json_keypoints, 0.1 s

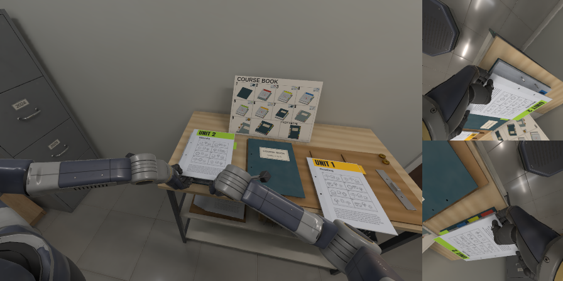R 514 54 81, 89 34 -30, -29 -10 -95, 0, tips 22 67 104, 22 76 126, 3 75 128, -13 78 122, -28 80 109. L 512 195 81, 90 -32 -30, 29 -8 95, 0, tips 22 -68 104, 21 -76 126, 4 -76 127, -13 -79 122, -28 -80 109. Base. Camera 117 17 595, 73 14 -67, 19 -98 0
{"right": {"points": [407.5, 13.2, 117.9, 517.0, 55.4, 91.0, 511.3, 53.4, 71.9], "thumb": [22.2, 67.4, 104.4], "index": [21.5, 75.9, 126.0], "middle": [3.3, 75.3, 127.6], "ring": [-12.5, 78.2, 122.0], "little": [-27.8, 80.4, 109.4]}, "left": {"points": [403.9, 233.3, 117.7, 514.6, 194.2, 91.0, 508.9, 195.9, 72.0], "thumb": [22.2, -67.8, 103.6], "index": [21.0, -76.1, 126.1], "middle": [4.2, -75.7, 126.9], "ring": [-12.6, -79.1, 122.0], "little": [-27.8, -79.9, 109.3]}, "base": [0.0, 0.0, 0.000]}

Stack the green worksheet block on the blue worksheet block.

{"right": {"points": [422.2, 28.2, 111.5, 531.3, 71.3, 84.2, 525.5, 69.3, 65.1], "thumb": [26.3, 85.4, 80.6], "index": [21.4, 61.5, 123.9], "middle": [3.9, 61.0, 124.2], "ring": [-12.4, 76.5, 121.8], "little": [-27.7, 80.6, 109.4]}, "left": {"points": [417.9, 248.7, 111.1, 528.8, 210.1, 84.5, 522.9, 211.5, 65.4], "thumb": [26.3, -85.6, 79.5], "index": [20.5, -60.7, 123.5], "middle": [4.5, -59.5, 122.1], "ring": [-12.5, -78.2, 121.9], "little": [-27.8, -80.1, 109.3]}, "base": [0.0, -0.2, 0.000]}
